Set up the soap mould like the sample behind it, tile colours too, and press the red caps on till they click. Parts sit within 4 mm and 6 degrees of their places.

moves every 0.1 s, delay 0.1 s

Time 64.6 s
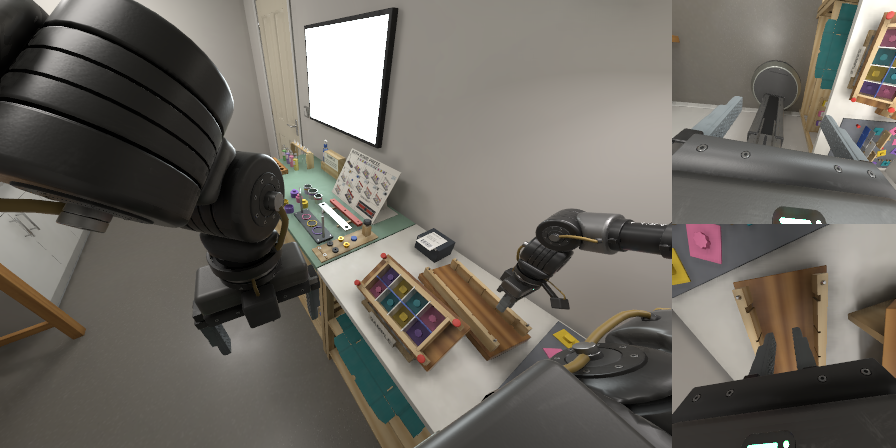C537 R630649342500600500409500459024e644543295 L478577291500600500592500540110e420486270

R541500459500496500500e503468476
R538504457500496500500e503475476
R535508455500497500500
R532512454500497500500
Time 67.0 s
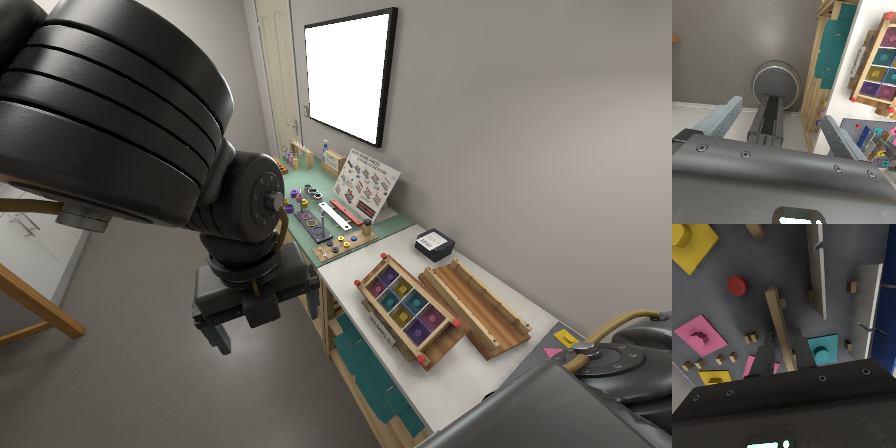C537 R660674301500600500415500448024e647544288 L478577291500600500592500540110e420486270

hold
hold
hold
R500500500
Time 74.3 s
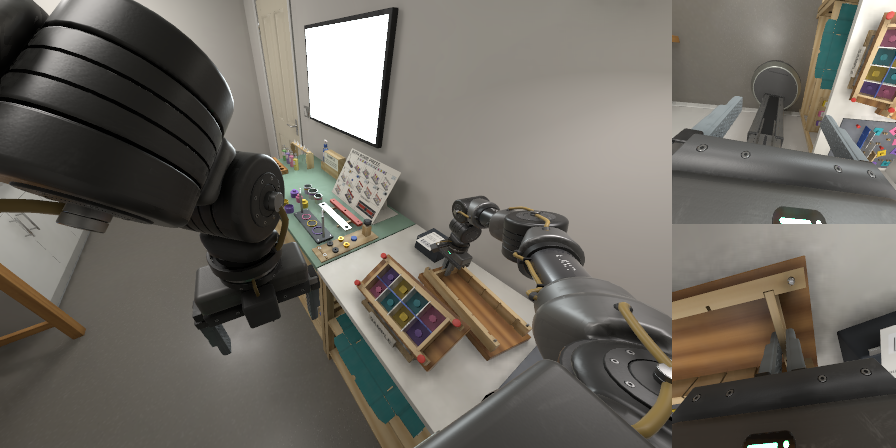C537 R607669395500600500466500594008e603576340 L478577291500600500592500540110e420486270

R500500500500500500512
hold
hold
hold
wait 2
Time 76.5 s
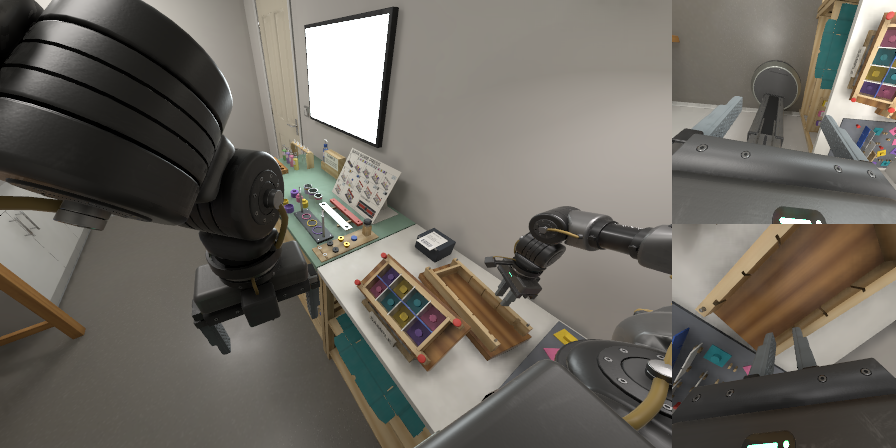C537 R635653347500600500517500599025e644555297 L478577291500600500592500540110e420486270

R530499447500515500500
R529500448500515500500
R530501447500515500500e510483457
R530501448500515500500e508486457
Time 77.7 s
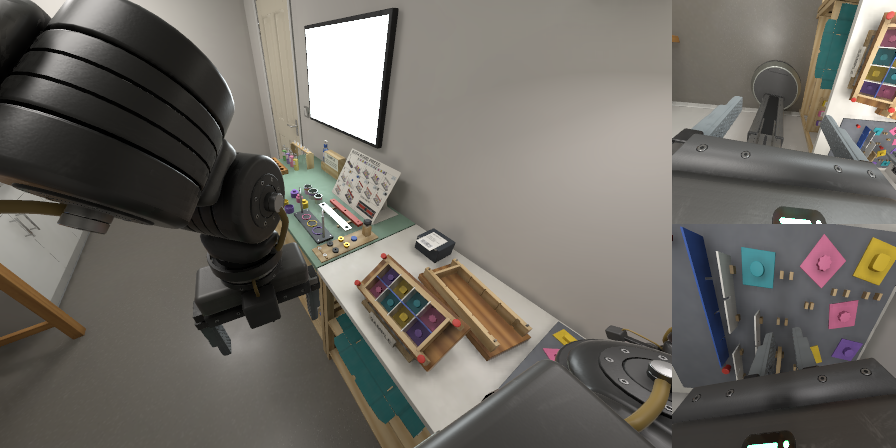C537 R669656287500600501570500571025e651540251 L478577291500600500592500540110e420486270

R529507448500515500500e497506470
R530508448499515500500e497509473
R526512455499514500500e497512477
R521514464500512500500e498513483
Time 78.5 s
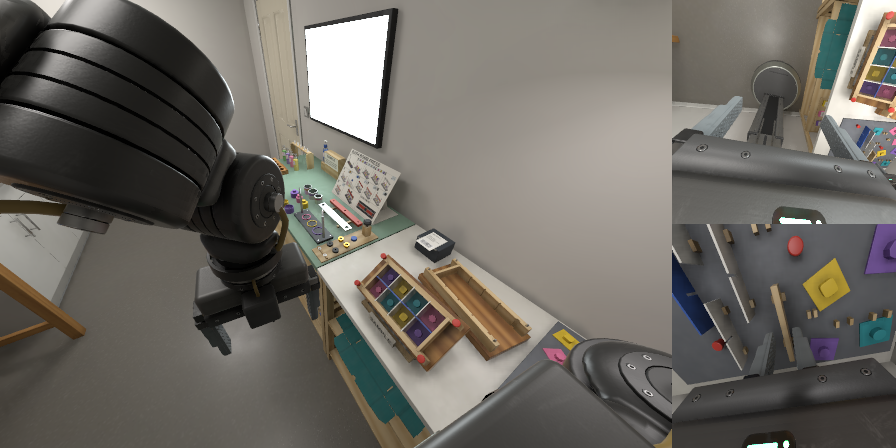C537 R682665264500600500585500552025e649548238 L478577291500600500592500540110e420487270

hold
hold
hold
R500508500
R500517500
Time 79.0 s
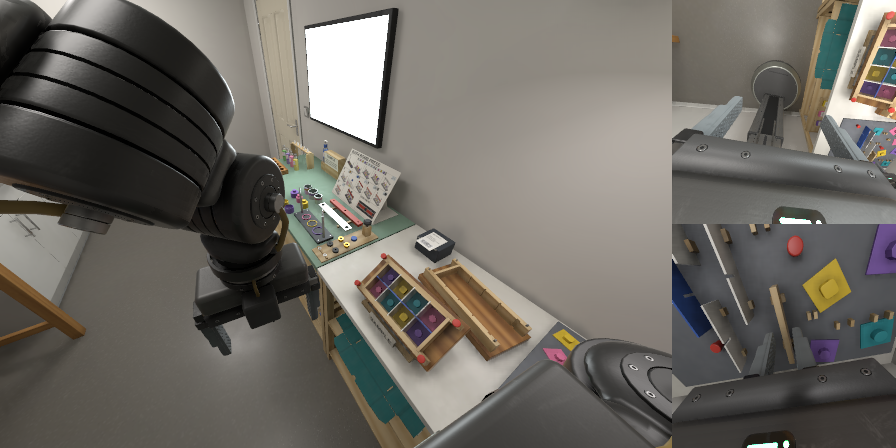C537 R682666264500600500585500552025e650549238 L478577291500600500592500540110e420487270

R500523501
R500522500
R500514500
R500506499
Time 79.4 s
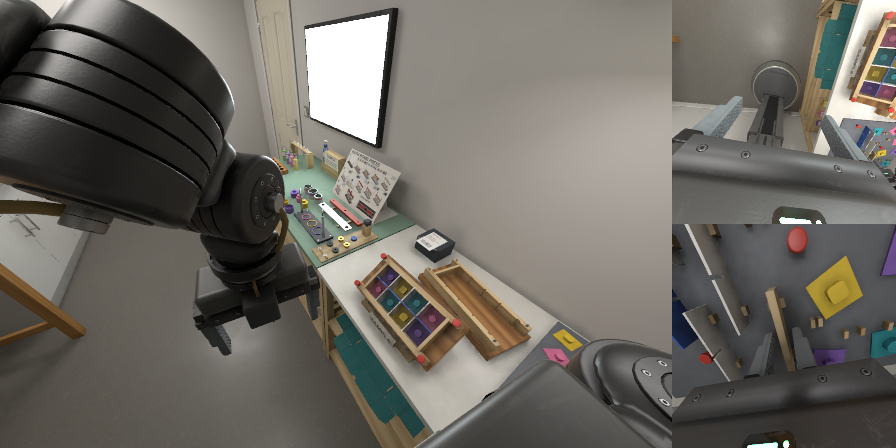C537 R682674264500600500585500552025e650556239 L478577291500600500592500540110e420487270

R500500500500501500500
R499499499500501500475
hold
hold
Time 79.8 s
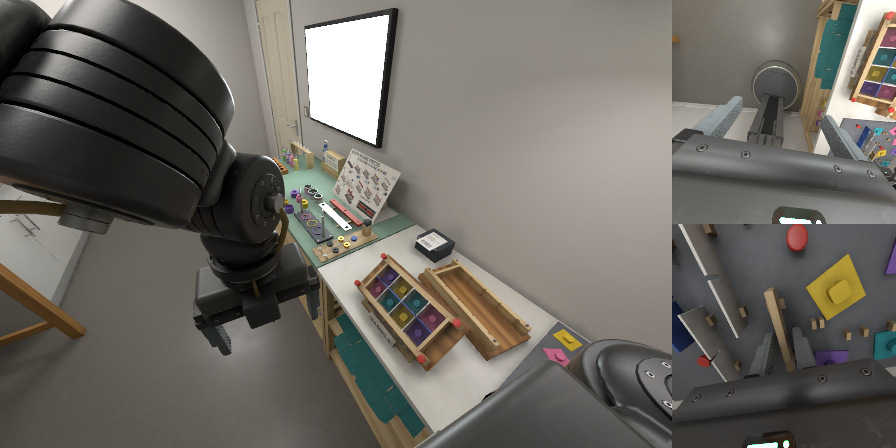C537 R682674264500600500586500551012e650556239 L478577291500600500592500540110e420487270

hold
R500500500
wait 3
R500488500
R498477502500498500500
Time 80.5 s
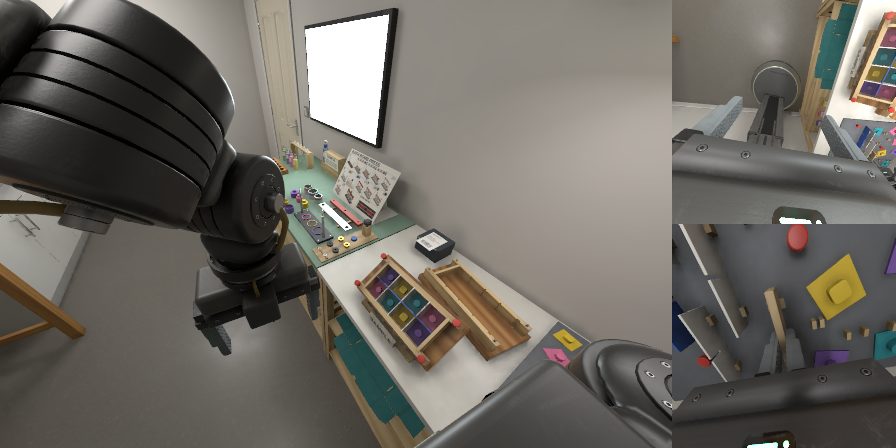C537 R682673265500600500586500551008e650555239 L478577291500600500592500540110e420487270

R491469512500492500500
R480470525500484500500
R472476537500478500500
R467483544500476501500
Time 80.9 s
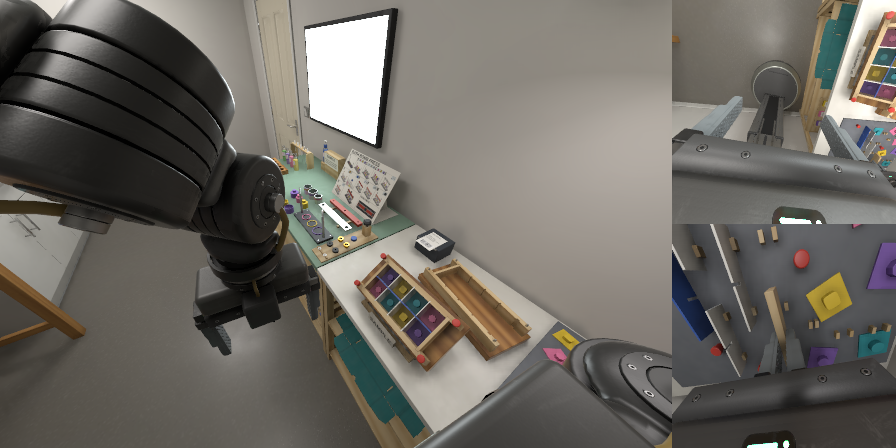C537 R676662273500600500576500566008e650544242 L478577291500600500592500540110e421487270

R465489547500475501500
R464491548500475500500
R465492547500476500500e502497529
R464491547500476500500
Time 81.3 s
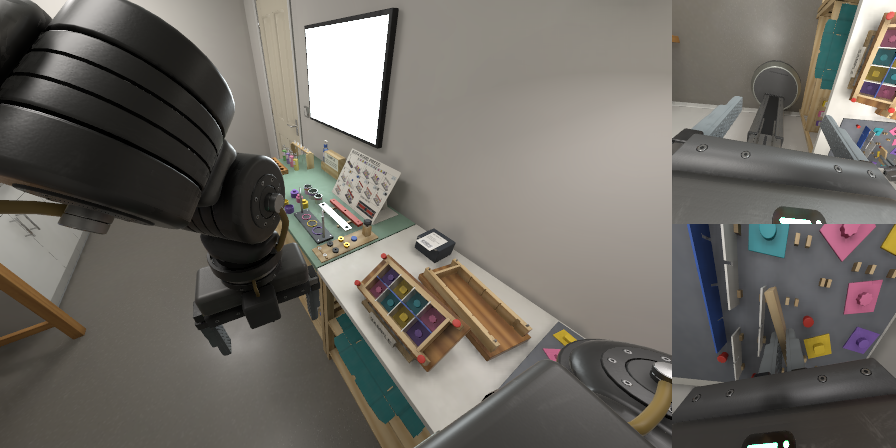C537 R663658290500600500550500586008e651540253 L478577291500600500592500540110e420487270

R464491548500476500500
R464492547500475500500
R465492548500476501500
R465492548500476501500e499510533
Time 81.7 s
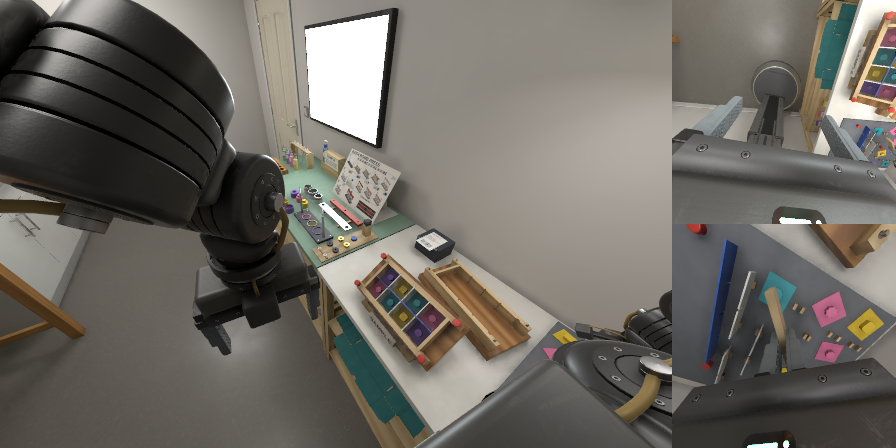C537 R650655309500600500520500598008e651540266 L478577291500600500592500540110e420486270

R465492547500476500500
R464493547500475500500
R464495546500476500500
R466497545500477500500
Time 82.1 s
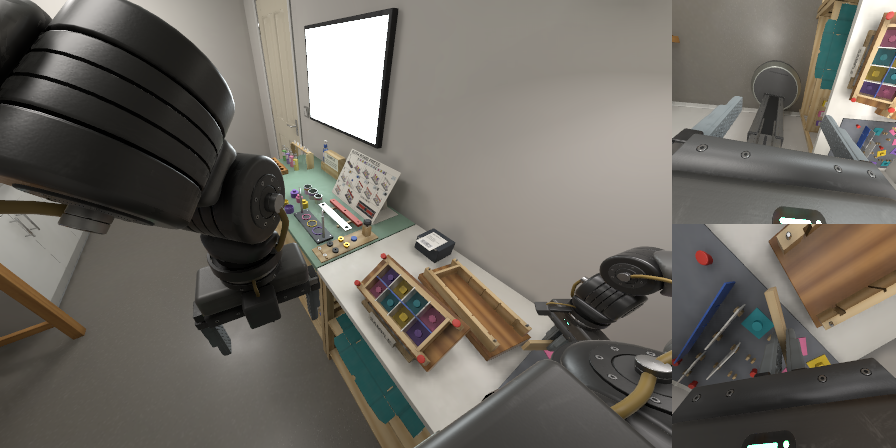C537 R638653324500600500491500600008e649546280 L478577291500600500592500540110e420487270

R472503538501480500500
R480508528500485500500
R489511514500491500500
R496510505
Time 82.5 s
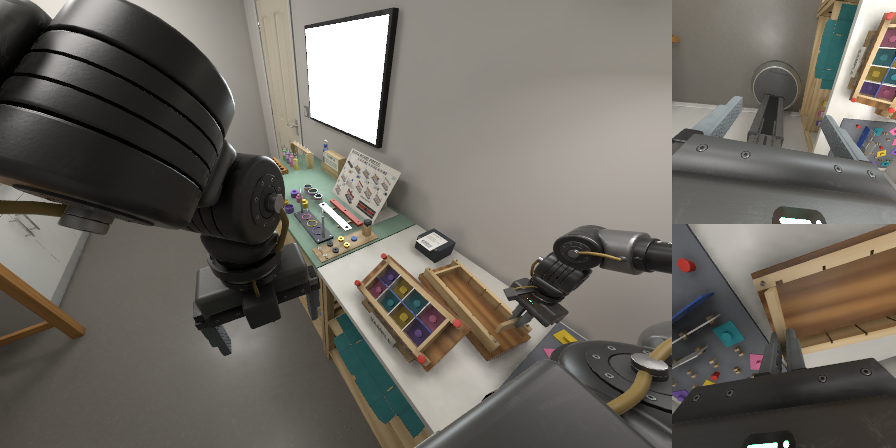C537 R628655338500600499467501594008e647551291 L478577291500600500592500540110e420487270

hold
R500502499
hold
R500500500
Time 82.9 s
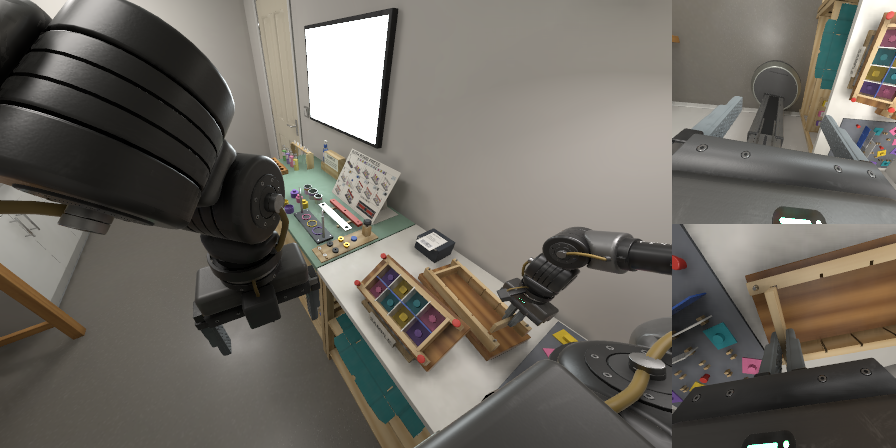C537 R627657338500600500466500594008e646552293 L478577291500600500592500540110e420487270

hold
hold
R500501500
R500502500
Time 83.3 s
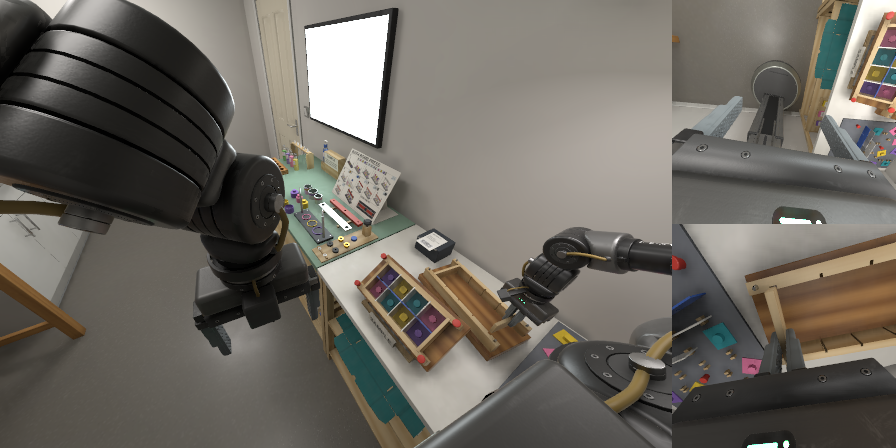C537 R628657339500600500466500594008e646552293 L478577291500600500592500540110e420487270

R500504499
R500505499
R500506500
R500506500
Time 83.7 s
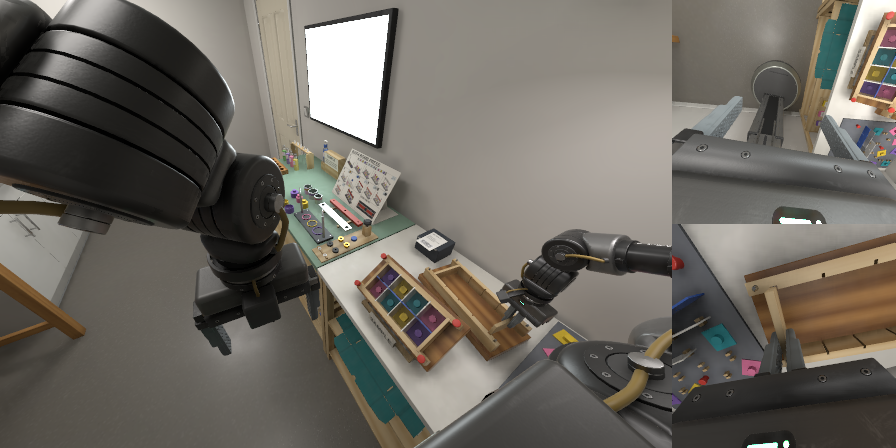C537 R628659338500600500466500594008e646552293 L478577291500600500592500540110e420487270

R500505500
R500505499
R500505500
R500506500
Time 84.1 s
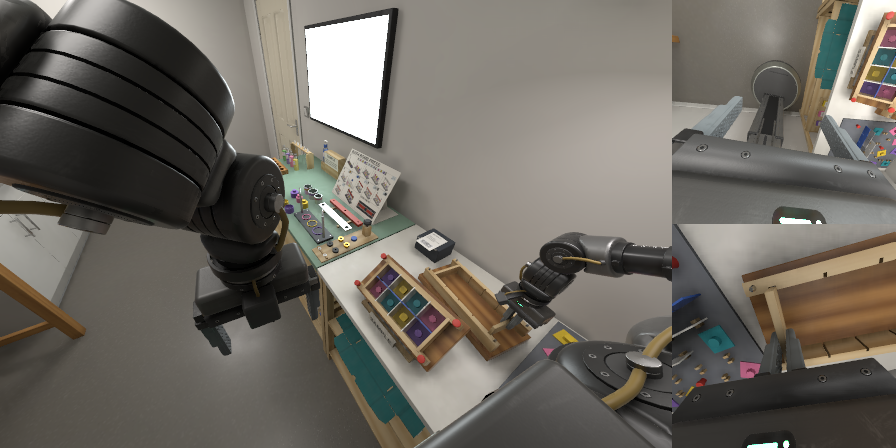C537 R628661338500600500466500594008e646553294 L478577291500600500592500540110e420487270

R500506500
R500506500
R500506500
R499505500
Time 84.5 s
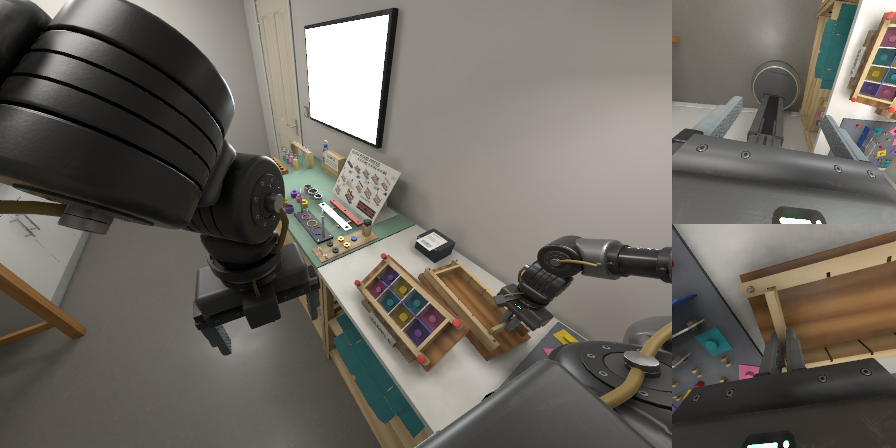C537 R628663338500600500466500594008e645554295 L478577291500600500592500540110e420487270

R499505500
R500505499
R500506499
R500506499
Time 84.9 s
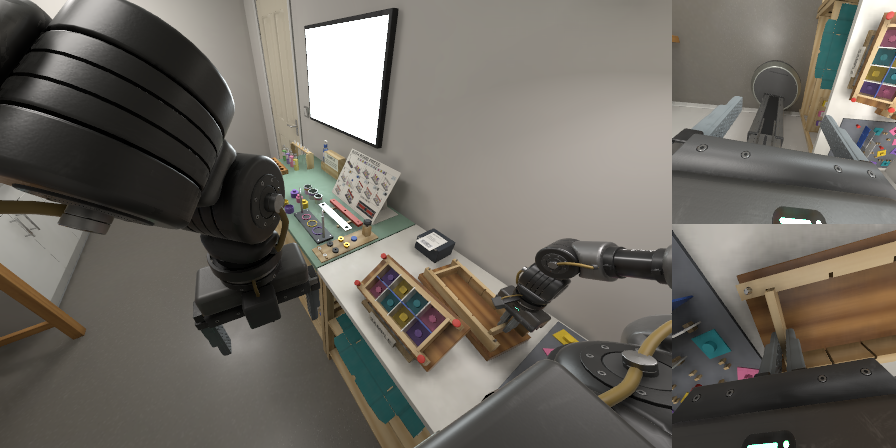C537 R628665338500600500466500594008e645555296 L478577291500600500592500540110e420487270

R500506500
R500505500
R499505500
R499504500
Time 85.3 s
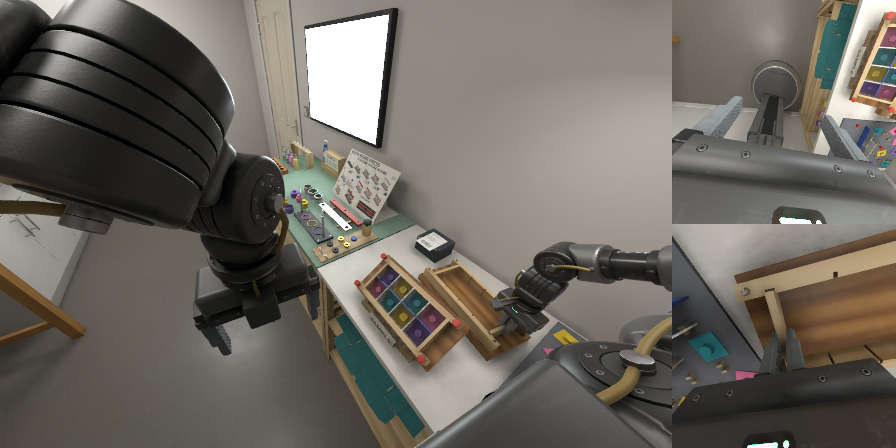C537 R628668338500600500466500594008e644556297 L478577291500600500592500540110e420487270

hold
hold
hold
R500500499500500500512
hold
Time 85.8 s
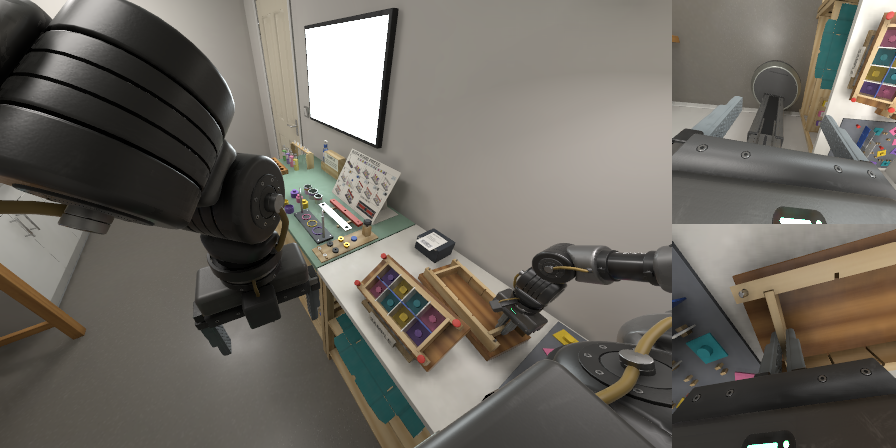C537 R628668338500600500466500594015e644556298 L478577291500600500592500540110e420487270

hold
hold
R500497500
R500492500
R500485500
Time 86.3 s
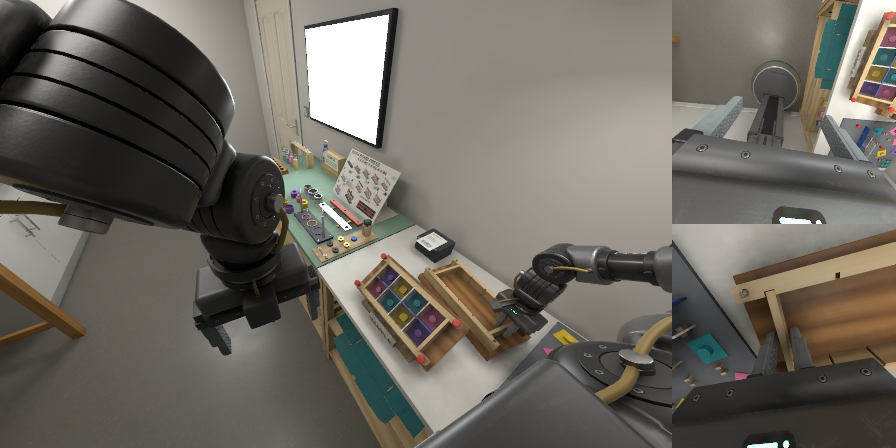C537 R628668338500600500466500594020e645555297 L478577291500600500592500540110e420487270

R500478500
R501475494500506500500
R504477483500516500500e509488476
R507483471500525500500
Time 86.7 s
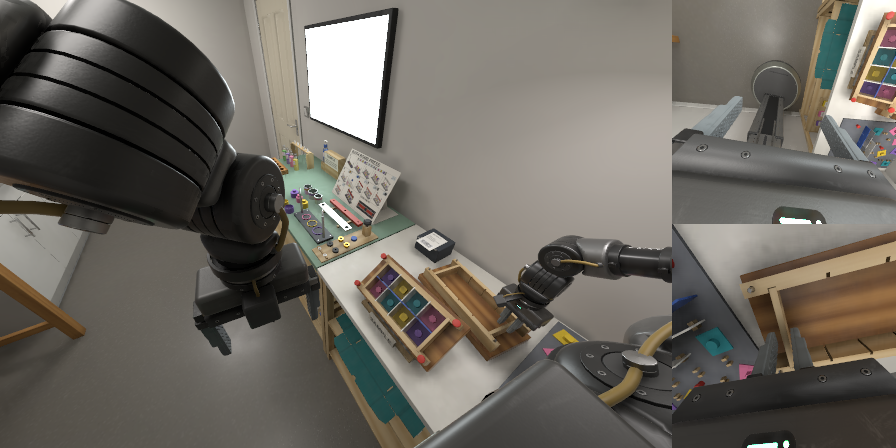C537 R628659336500600500474500597020e647551291 L478577291500600500592500540110e420487270

R509490462500530500500
R510496457500532500500
R511500455500533500500
R511502456500533500500
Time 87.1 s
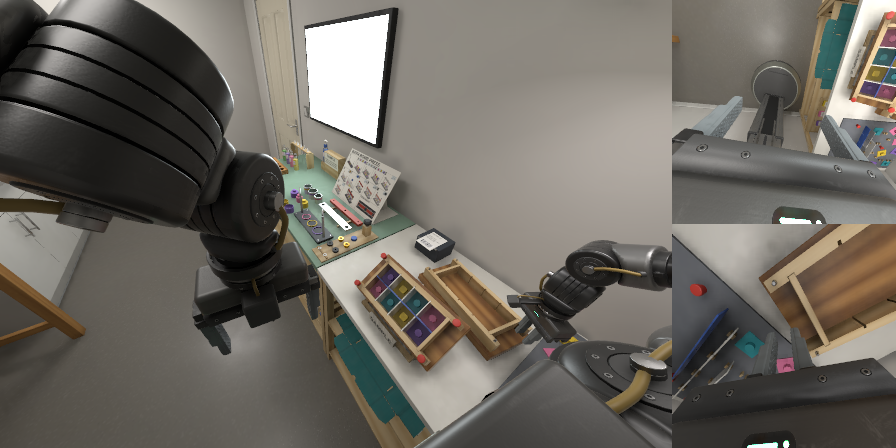C537 R632656321500600500515500599020e650545279 L478577291500600500592500540110e420486270

R510503457500532500500e504488469
R510504456500532500500e503491468
R511504456500532500500e502492468
R511506457500532500500e501493470
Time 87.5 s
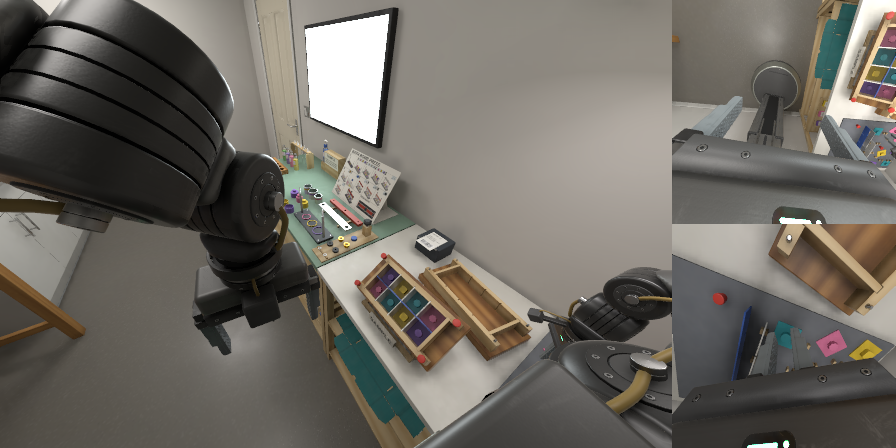C537 R636658306500600500550500586020e651541267 L478577291500600500592500540110e420486270

R510508458500531500500e501495469
R508511464500528501500
R506512473500523501500
R504513485500515500500
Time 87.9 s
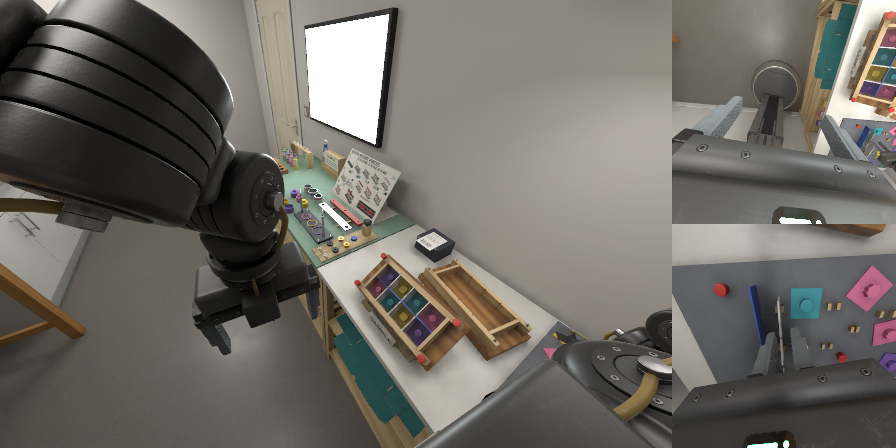C537 R639662290500600500582500557020e651540258 L478577291500600500592500540110e420486270

R502512494
R501509499
R500504500500500500500
hold
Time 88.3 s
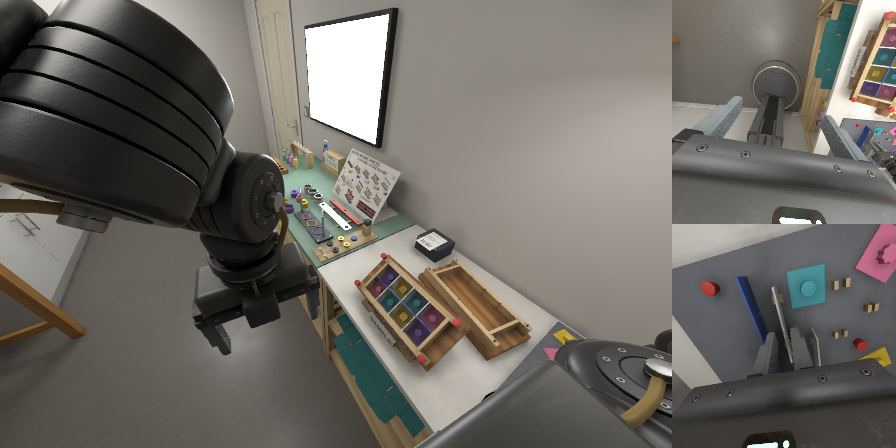C537 R640665288500600500585500552020e651542258 L478577291500600500592500540110e420486270

hold
hold
hold
R500508500
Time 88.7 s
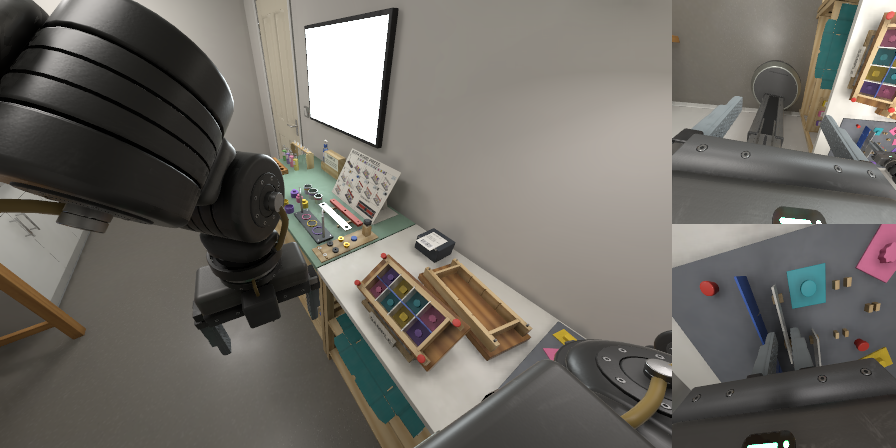C537 R640665289500600500585500552020e652542258 L478577291500600500592500540110e420486270

R500517500
R500522501
R501521500
R500514500
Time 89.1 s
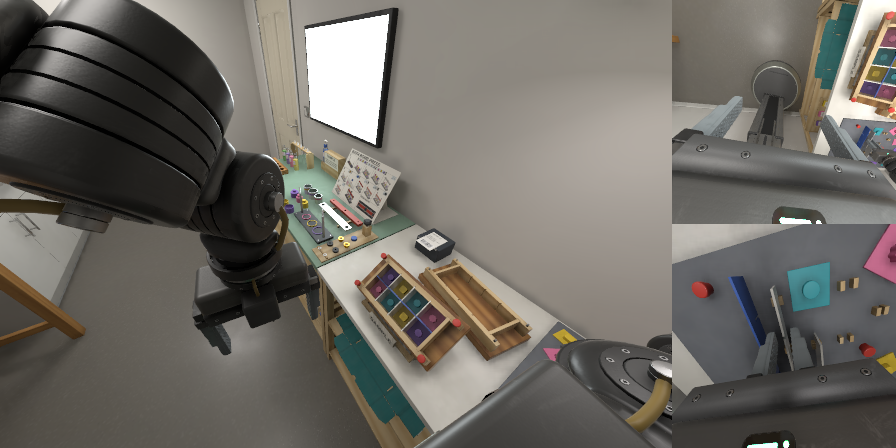C537 R640672289500600500585500552020e652547262 L478577291500600500592500540110e420486270

hold
hold
R500499500500500500480
hold
